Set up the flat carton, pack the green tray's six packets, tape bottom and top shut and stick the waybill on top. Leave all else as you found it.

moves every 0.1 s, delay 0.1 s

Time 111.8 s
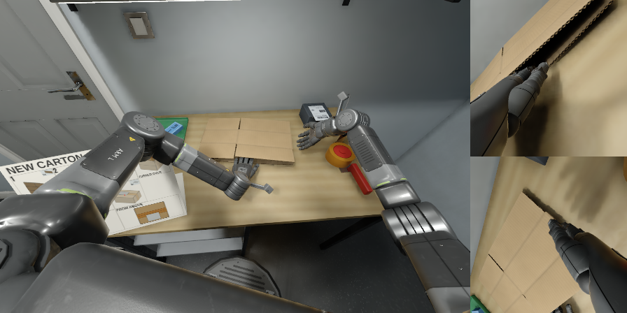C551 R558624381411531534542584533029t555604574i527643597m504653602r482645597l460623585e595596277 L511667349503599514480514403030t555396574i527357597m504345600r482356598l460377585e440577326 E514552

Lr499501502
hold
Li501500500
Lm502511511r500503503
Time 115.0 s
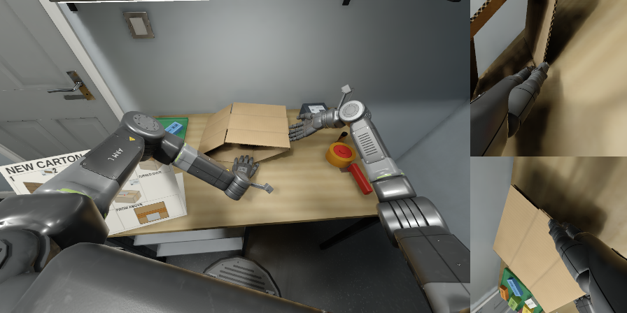C551 R548609384406508533519592535029t555604574i527643597m504652603r482644599l460623585e592595281 L511666350503599515480515403029t555396574i527357597m504346602r482355597l460377585e440577326 E514552

R503505501500499502500
R507512503501498503500r500501500
R510516504501498504500
R509515504501498504500 L499505495m502515513
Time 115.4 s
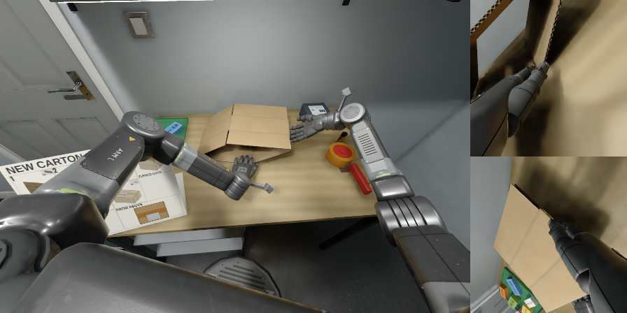C551 R551613385405505531516592536029t555604574i527643597m504652603r482645598l460623585e590595282 L511666350503599515480515403029t555396574i527357597m504346602r482355597l460377585e440577326 E514552

R506512503500498503500r501500499 L500499496e501494502
R503507502m501499501r500501499 L500492495e500488504
Rm501500501r500500499 L496487483494500500500m502514512e494488503
R500500499501500501500 L492485469494499498500m502512510e488492501
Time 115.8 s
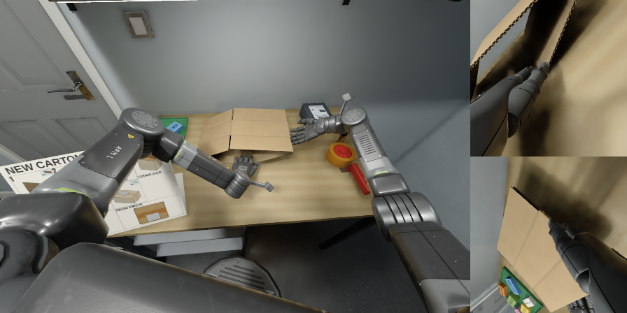C552 R553617385404502529513593536029t555604574i527643597m504652604r482645597l460623585e589594282 L510663347503599512481512403025t555396574i527357597m505354609r482355597l460377585e440573327 E514552

Rm501501500 L487484457495497496500e483497499
R499499498m501499501 L485482455495495495500m501504503e481499498
Rm501498502 L485473465493493493500m499493495e476493498
Rm500500499 L487461479491491491500m499489491e470482499
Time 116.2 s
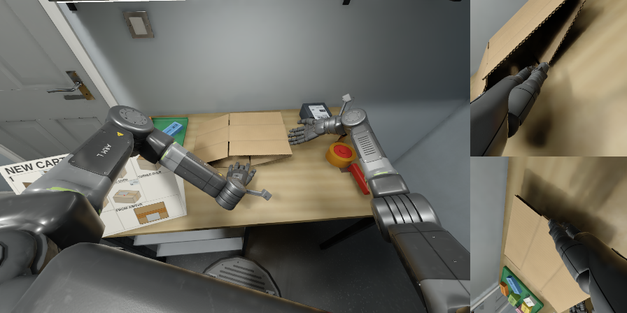C552 R553617385404501529512592536029t555604574i527643597m505652605r482645597l460623585e589594282 L506657333508599507486508401022t555396574i527357597m506362615r482355597l460377585e434573326 E514552

Rm500500499 L487452492490489489500m498489491e465475498
Rm500504495 L488448498490488487500m499492492e462473495
L488446502490488486500m499495495e461471492
L489447505490488486500
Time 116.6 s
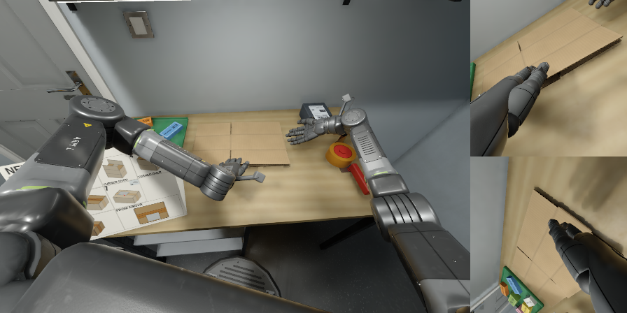C552 R553617385404501529512592536027t555604574i527643597m505649608r482645597l460623585e589594282 L502639330523597497501497400028t555396574i527357597m504349604r482355597l460377585e422565325 E514552

L491456513490488487500
L493466522490488487500
Rm500504495 L494475532489488487500
L495481538489487486500e482490490
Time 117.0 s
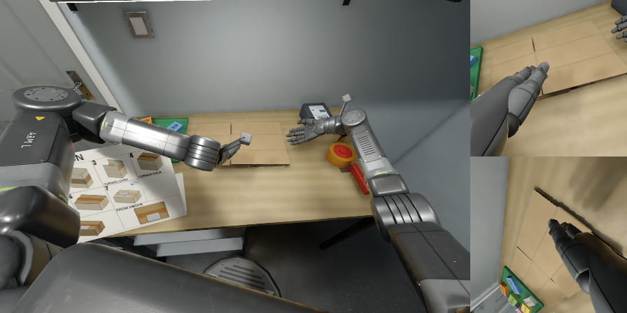C552 R553617385404501529512592536028t555604574i527643597m505650607r482645597l460623585e589594283 L499623336542590490516481403029t555396574i527357597m504347602r482355597l460377585e408556321 E514552

L496484540490487486500
L496485541491487486500
L496486540491488487500
L495487540491488487500
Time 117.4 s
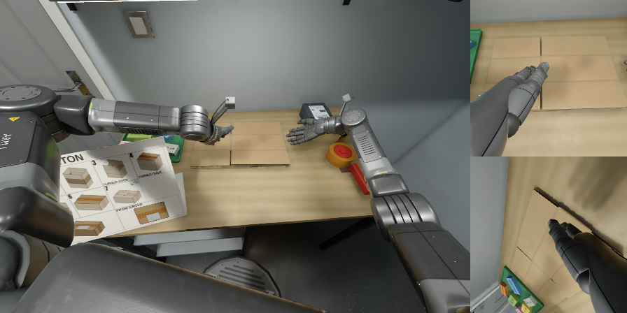C552 R553617385404501529512592536028t555604574i527643597m505650606r482645597l460623585e589594282 L498616354562577486528462412029t555396574i527357597m504347602r482355597l460377585e401554317 E514552

L493488539490487487500
L490490538490487487500e497500498
L486493536491487487500e496503497
L482496535491487487500e496504497
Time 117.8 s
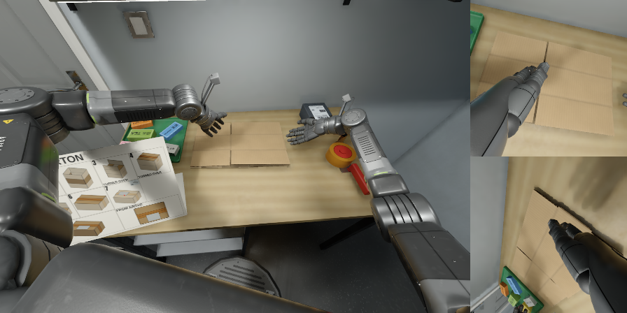C552 R553617385404501529512592536028t555604574i527643597m505650606r482645597l460623585e589594282 L495612370577563488534445424029t555396574i527357597m504347602r482355597l460377585e400554316 E514552

L479499533490487487500
L477500532490487486500
L476501532491488486500
L475502531491488487500
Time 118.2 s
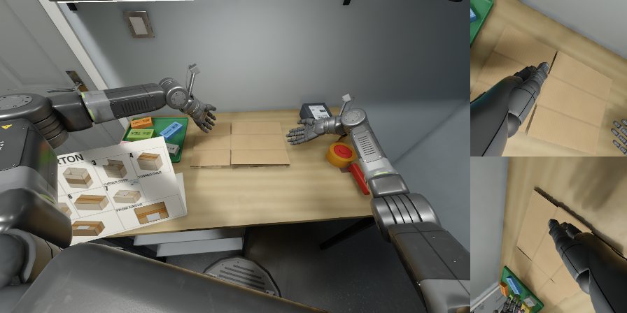C552 R553617385404501529512592536028t555604574i527643597m505650606r482645597l460623585e589594282 L487611384589546495534429439029t555396574i527357597m504347602r482355597l460377585e398558314 E514552

L472504529491488488500
L469509524492489489500
L462515519494491491500
L456520515494492492500
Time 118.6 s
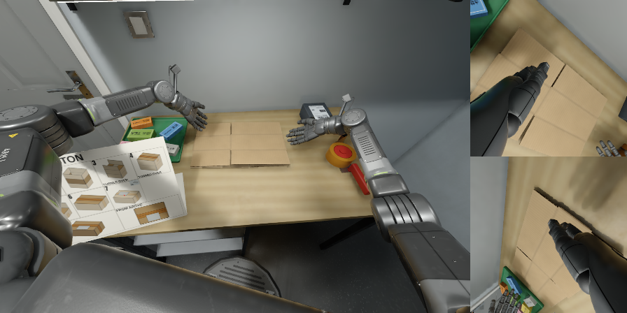C552 R553617385404501529512592536028t555604574i527643597m505650606r482645597l460623585e589594282 L475614394595532504530418452029t555396574i527357597m504347602r482355597l460377585e397564312 E514552

L453522512495493493500
L457521510495493493500e498512495
L472514506e500508497
L489505502
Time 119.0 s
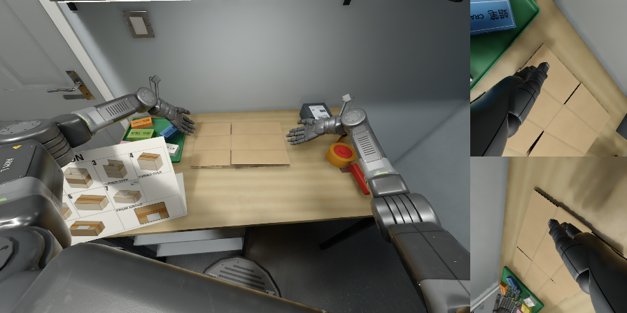C552 R553617385404502529513592536028t555604574i527643597m505650606r482645597l460623585e590594282 L459622399597524510526412460029t555396574i527357597m504347602r482355597l460377585e396568310 E514552

hold
hold
L501498499
hold
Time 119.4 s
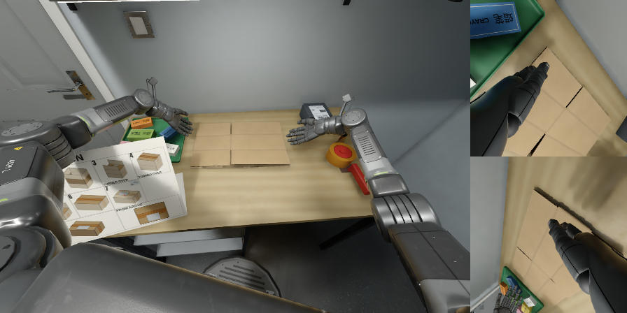C552 R553617385404501529512592536028t555604574i527643597m505650606r482645597l460623585e589594282 L458623399597524510526412460029t555396574i527357597m504347602r482355597l460377585e396569310 E514552

hold
hold
hold
R502498498 L502497498
R503498498
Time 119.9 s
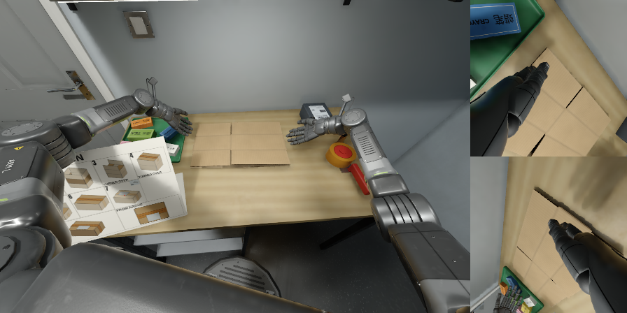C552 R553617385404501529512592536028t555604574i527643597m505650606r482645597l460623585e589594282 L458623399597524510526412460029t555396574i527357597m504347602r482355597l460377585e396569310 E514552

hold
R501499498
hold
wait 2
Le501493503
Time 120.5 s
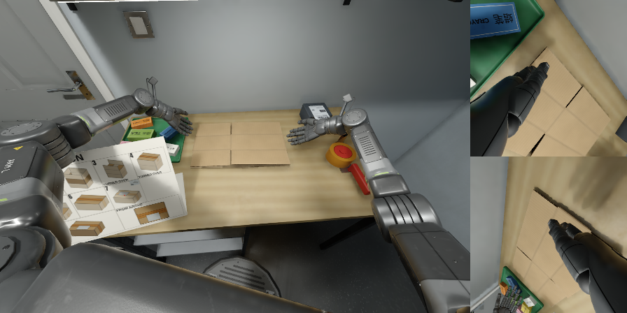C552 R553617385404501529512592536028t555604574i527643597m505651606r482645597l460623585e590594282 L458622399597524510526412460029t555396574i527357597m504347602r482355597l460377585e396569310 E514552

Le502488505
L501498499e502487505
Le503489506
hold
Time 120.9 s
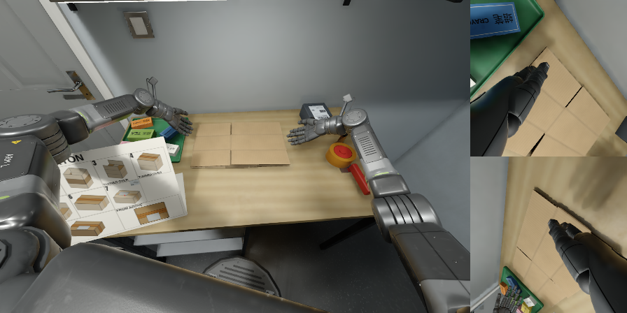C552 R553617385404501529512592536028t555604574i527643597m505651606r482645597l460623585e590594282 L458622399597524510526412460029t555396574i527357597m504347602r482355597l460377585e396564311 E514552

hold
hold
R501505501500497493500 L502508490498497503500
R501511504499495486500 L504517482497494506500
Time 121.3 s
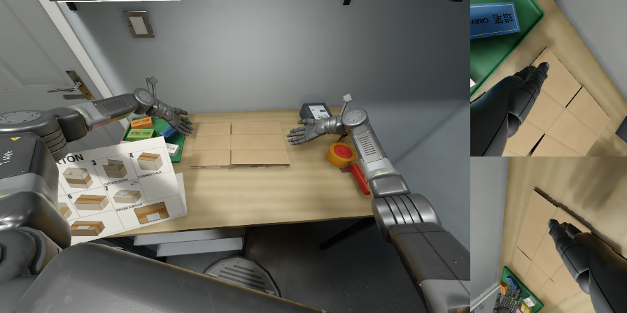C552 R553618385404504528515592536028t555604574i527643597m505651606r482645597l460623585e589593283 L459623399596525511528412461029t555396574i527357597m504347602r482355597l460377585e396563311 E514552

R501514506499494482500 L506521479497493508500
R500516506499494482500 L506520482497494507500
R499518504500495486500 L506520488498496505500
R499521502500497490500 L505518494e507503506
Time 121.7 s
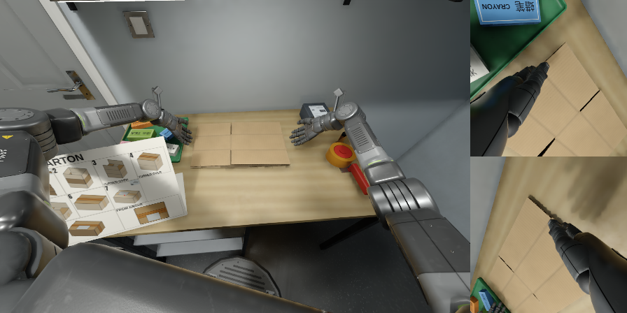C552 R553625388405526520532587537028t555604574i527643597m505651606r482645597l460623585e586587289 L460632392592534518538414467029t555396574i527357597m504347602r482355597l460377585e394561310 E514552

R497524500 L509512498
R496524499 L512505499
R491517499 L509501498
R488509499 Lm499500500
